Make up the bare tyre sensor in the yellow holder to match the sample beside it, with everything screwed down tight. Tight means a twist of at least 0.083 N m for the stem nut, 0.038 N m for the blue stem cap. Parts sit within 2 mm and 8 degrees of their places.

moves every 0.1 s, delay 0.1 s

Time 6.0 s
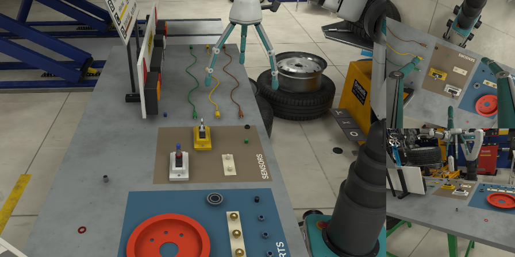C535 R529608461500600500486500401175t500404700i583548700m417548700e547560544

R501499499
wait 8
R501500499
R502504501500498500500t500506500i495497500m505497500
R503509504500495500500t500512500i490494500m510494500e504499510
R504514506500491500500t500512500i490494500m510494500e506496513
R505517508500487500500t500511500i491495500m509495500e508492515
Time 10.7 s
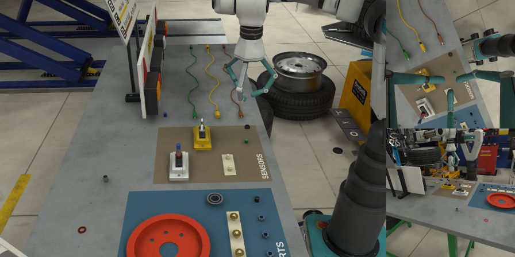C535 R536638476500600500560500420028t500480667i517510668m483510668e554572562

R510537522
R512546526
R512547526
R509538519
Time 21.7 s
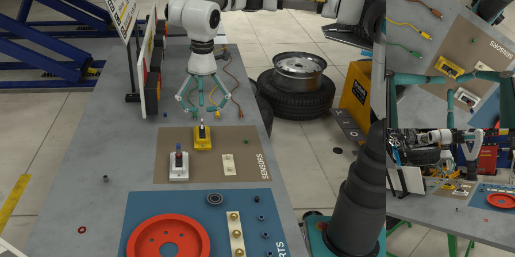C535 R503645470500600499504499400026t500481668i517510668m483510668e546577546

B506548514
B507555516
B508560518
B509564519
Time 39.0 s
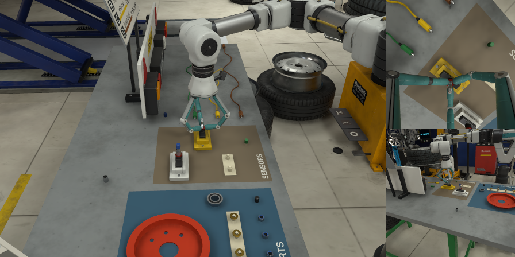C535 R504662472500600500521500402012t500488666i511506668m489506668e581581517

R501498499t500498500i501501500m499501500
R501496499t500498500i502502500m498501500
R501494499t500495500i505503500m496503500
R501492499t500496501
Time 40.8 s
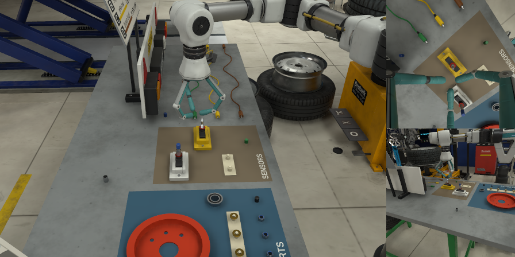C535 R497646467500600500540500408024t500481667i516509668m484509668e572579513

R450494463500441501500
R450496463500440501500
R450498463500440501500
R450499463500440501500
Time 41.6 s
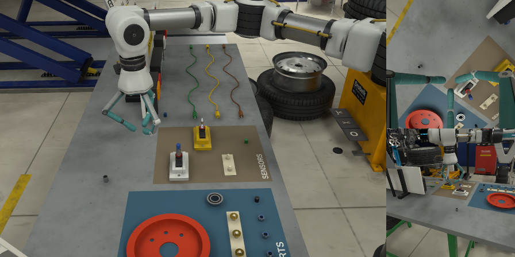C535 R460643442501600499596499526024t500481667i516509668m484509668e537577487

R453512465500448501500
R457522468500458502500
R470533477500474502500
R483541487
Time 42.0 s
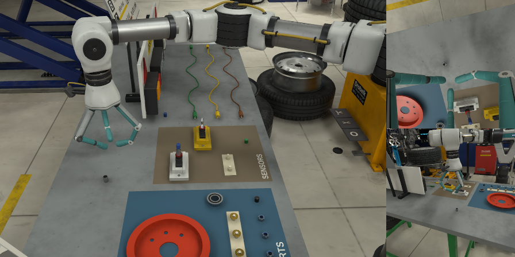C535 R443647430501600500561499579024t500481667i516509668m484509668e523578468

R494537496
R499527499
R501513500
hold
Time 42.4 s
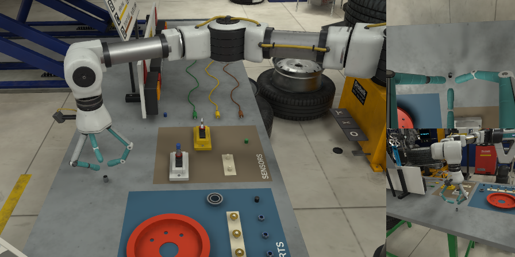C535 R438660427501600500552500585024t500481667i516509668m484509668e521584462

R501500499
hold
hold
hold
hold
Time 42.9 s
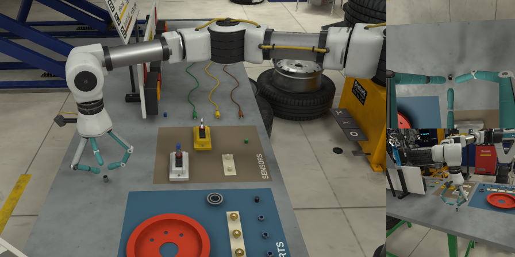C535 R438662427500600500553500585024t500481667i516509668m484509668e521585462

hold
R502504499
R503511499
R503521499
R502525499
R502523499
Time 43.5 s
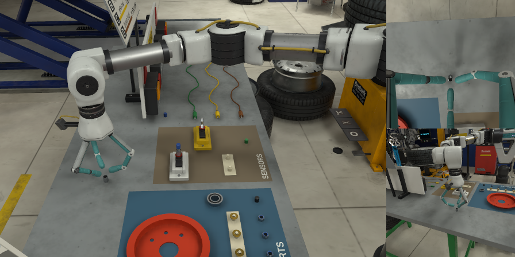C535 R438666427500600500553500585024t500481667i516509668m484509668e521586462

R501515499
R501507499
hold
hold
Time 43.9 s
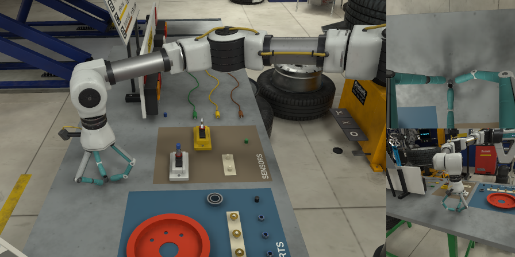C535 R438672427500600500553500585024t500481667i516509668m484509668e521590461

hold
Rt500503500i497498500m503498500
Rt500505500i495497500m505497500
Rt500505500
Rt500505500i495497500m505497500
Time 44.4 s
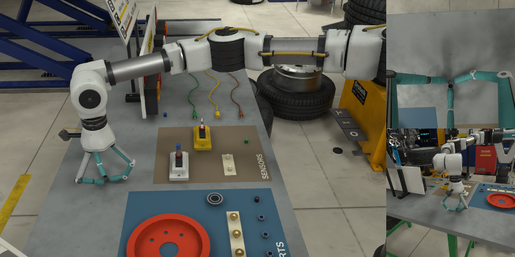C535 R438673427500600500553500585018t500484667i513507668m487507668e521590461

Rt500505500i495497500m505497500
Rt500501500i499500500m501500500
Rt500502498i497499497m503499497
Rt500503497i495498496m504497496
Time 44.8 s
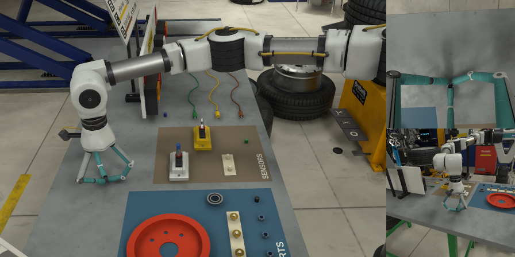C535 R438673427500600500553500585010t500488668i509505669m490506669e521590461

hold
Rt500503499i495497498m504497498
hold
hold
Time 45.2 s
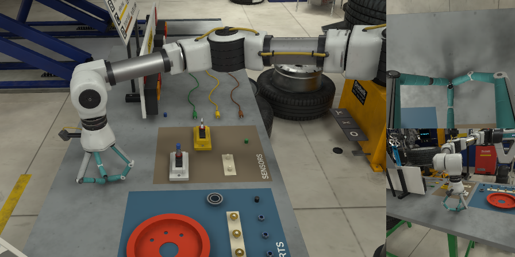C535 R438673427500600500553500585008t500489666i509505667m491505667e521590461

R502495499
R502491499
R501488499
R501486499
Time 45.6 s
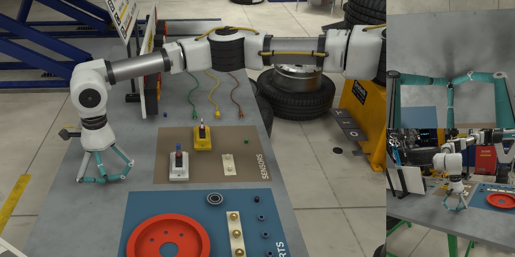C535 R438672427500600500553500585008t500489667i509505667m491505667e521589461

R501482499
R501475499
R502461499
R504450501500499500500
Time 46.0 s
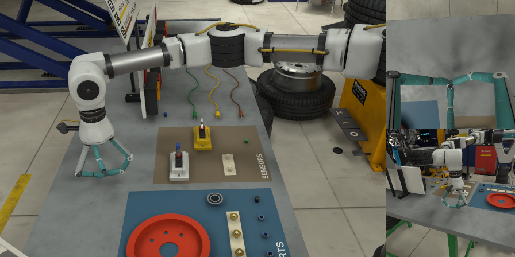C535 R438666427500600500553500585008t500489667i509505667m491505667e521587462

R514445508500494500500
R528450517500486500500
R542463528500472500500
R550477535500458499500
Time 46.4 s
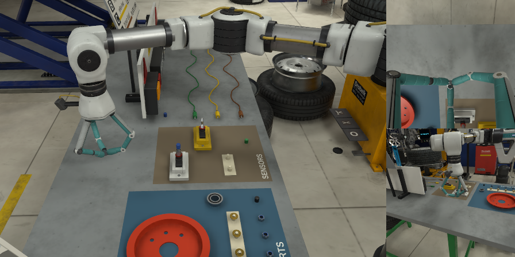C535 R442649429500600500547500588008t500489667i509505667m491505667e524579468

R555489538501449499500
R556495538501445499500
R557497538500444499500
R557498538500444499500
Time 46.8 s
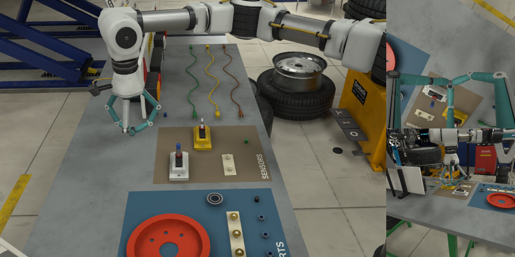C535 R460643442499600500493499600008t500489667i509505667m491505667e537577488

R557499538500444499500e549500542
R557500538500444499500
R557500538500444498500
R556501537500444498500
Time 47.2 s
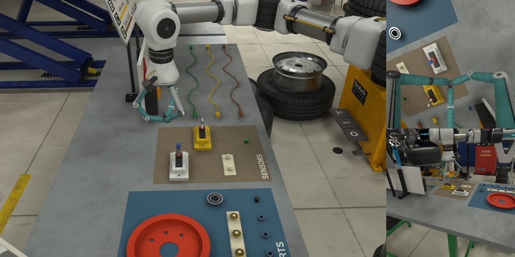C535 R480643456499600500431499573008t500489667i509505667m491505667e555577504

R553504535500444499500
R548507532500446499500
R536511523501455499500
R521512513501467499500
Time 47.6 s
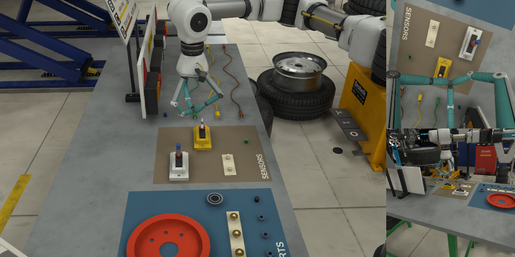C535 R499645469499600500401499513008t500489667i509505667m491505667e575578515

R509510505500481499500
hold
hold
hold
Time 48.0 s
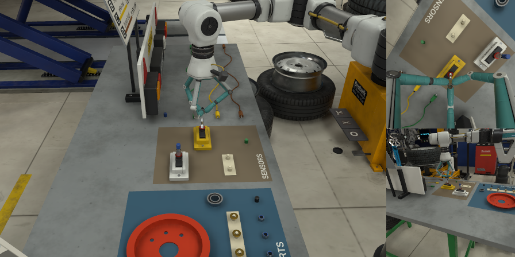C535 R504649472500600500401500483008t500489667i509505667m491505667e581579517

Rt500504498
hold
hold
hold
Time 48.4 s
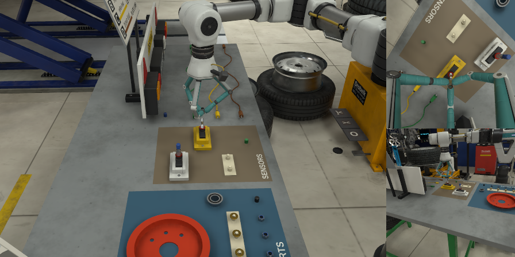C535 R504649473500600500401500483008t500489667i509505667m491505667e581579517

hold
R501503498501496500500
R501507498501493500500
R501510498500492500500
R501510498
R501510499
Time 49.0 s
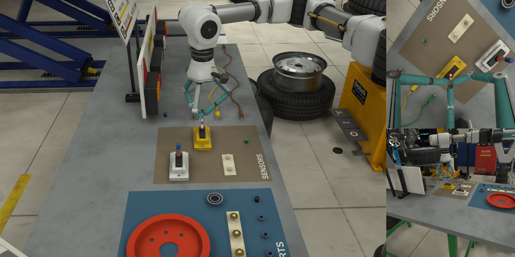C535 R504651472500600500403500477008t500489667i509505667m491505667e581580517

R501510499
R501510499
R501510499
R501509499
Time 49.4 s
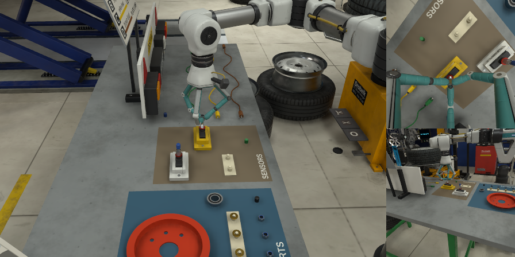C535 R504655472500600500403500475008t500489667i509505667m491505667e581580517

R501509499
R501509499
R502508499
R501505499
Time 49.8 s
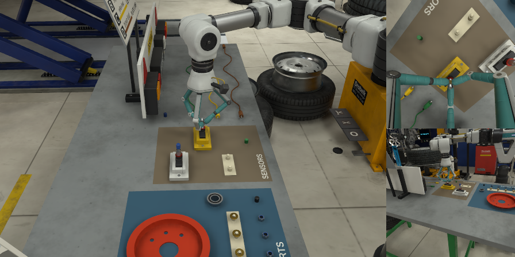C535 R504659472500600500403500475008t500489667i509505667m491505667e581581517

hold
hold
hold
R501499499500522501500
